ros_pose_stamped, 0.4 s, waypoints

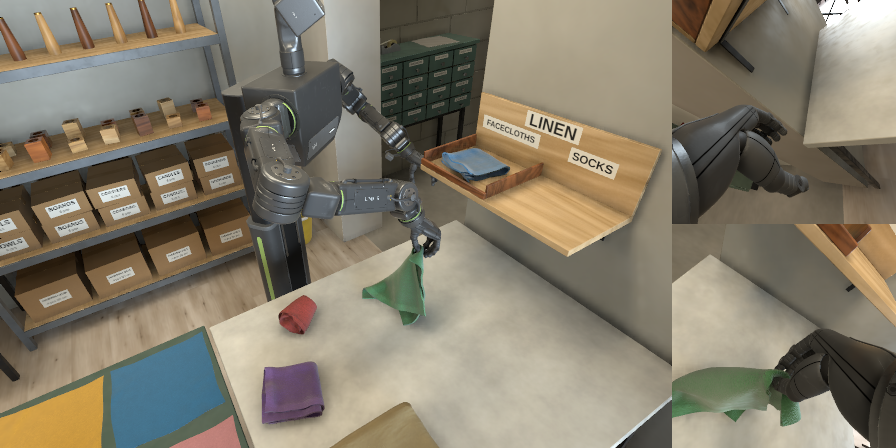R 473 -175 227, -13 -9 -99, 78 60 -16, 2, tips 12 33 103, 17 48 105, 3 49 104, -10 45 102, -23 47 91. L 360 280 157, 13 0 -99, -99 1 -13, 60, tips 13 -3 104, 18 -76 105, 3 -75 105, -11 -76 102, -23 -77 91. Base. Camera 662 -978 907, -38 72 -58, 90 42 -8
right_pose: {position: {x: 0.4728, y: -0.1746, z: 0.2269}, orientation: {x: -0.441, y: -0.894, z: 0.070, w: 0.036}}
right_gripper: {position: 0.0024}
right_thumb: {thumb_x: 0.0122, thumb_y: 0.0335, thumb_z: 0.1029}
right_index: {index_x: 0.0173, index_y: 0.0480, index_z: 0.1047}
right_middle: {middle_x: 0.0030, middle_y: 0.0490, middle_z: 0.1041}
right_ring: {ring_x: -0.0103, ring_y: 0.0446, ring_z: 0.1021}
right_little: {little_x: -0.0235, little_y: 0.0469, little_z: 0.0912}
left_pose: {position: {x: 0.3599, y: 0.2803, z: 0.1568}, orientation: {x: -0.703, y: 0.708, z: -0.046, w: 0.048}}
left_gripper: {position: 0.0595}
left_thumb: {thumb_x: 0.0127, thumb_y: -0.0034, thumb_z: 0.1043}
left_index: {index_x: 0.0176, index_y: -0.0756, index_z: 0.1053}
left_middle: {middle_x: 0.0034, middle_y: -0.0753, middle_z: 0.1052}
left_ring: {ring_x: -0.0106, ring_y: -0.0757, ring_z: 0.1021}
left_little: {little_x: -0.0229, little_y: -0.0773, little_z: 0.0909}
base: {forward: 0.0000, left: 0.0000, turn_left: 0.000}

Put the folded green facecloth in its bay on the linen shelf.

right_pose: {position: {x: 0.4952, y: -0.1703, z: 0.2072}, orientation: {x: -0.468, y: -0.880, z: 0.067, w: 0.036}}
right_gripper: {position: 0.0000}
right_thumb: {thumb_x: 0.0132, thumb_y: 0.0389, thumb_z: 0.1009}
right_index: {index_x: 0.0178, index_y: 0.0450, index_z: 0.1035}
right_middle: {middle_x: 0.0031, middle_y: 0.0481, middle_z: 0.1037}
right_ring: {ring_x: -0.0103, ring_y: 0.0453, ring_z: 0.1020}
right_little: {little_x: -0.0234, little_y: 0.0477, little_z: 0.0912}
left_pose: {position: {x: 0.3599, y: 0.2801, z: 0.1568}, orientation: {x: -0.703, y: 0.708, z: -0.046, w: 0.047}}
left_gripper: {position: 0.0597}
left_thumb: {thumb_x: 0.0127, thumb_y: -0.0036, thumb_z: 0.1043}
left_index: {index_x: 0.0175, index_y: -0.0754, index_z: 0.1053}
left_middle: {middle_x: 0.0034, middle_y: -0.0749, middle_z: 0.1052}
left_ring: {ring_x: -0.0105, ring_y: -0.0752, ring_z: 0.1020}
left_little: {little_x: -0.0229, little_y: -0.0769, little_z: 0.0912}
base: {forward: -0.0001, left: -0.0001, turn_left: 0.000}
